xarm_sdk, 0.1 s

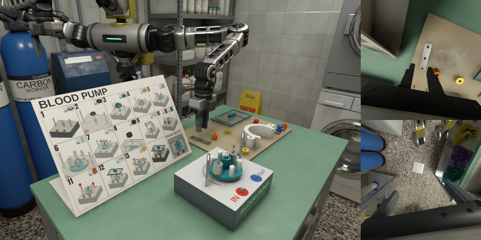R 295 -172 314, 0 0 -100, 0 100 0, 110. L 263 436 76, 1 1 -100, -92 38 -1, 30. Base. Camera 1026 580 440, -88 -26 -40, -29 96 1
right.set_servo_cartesian([295.0, -171.7, 314.3, -180.0, 0.1, 179.9])
right.set_gripper_position(850)
left.set_servo_cartesian([263.2, 435.7, 76.2, -179.7, 0.4, -112.4])
left.set_gripper_position(232)
base.move(0.0, 0.0, 0.0)

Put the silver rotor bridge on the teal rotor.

right.set_servo_cartesian([295.3, -171.6, 314.0, -180.0, 0.2, 179.9])
left.set_servo_cartesian([250.2, 430.6, 54.2, -180.0, 0.3, -111.8])
